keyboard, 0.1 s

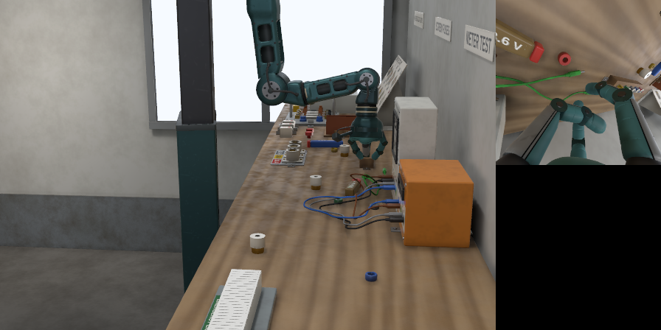R 342 474 1865, 13 87 48, 21 -50 84, 32, tips 0 29 106, 19 11 152, -19 11 152. Base. Camera 1398, 0 25 97, 100 2 0

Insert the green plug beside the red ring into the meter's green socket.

> f5 w1 q1
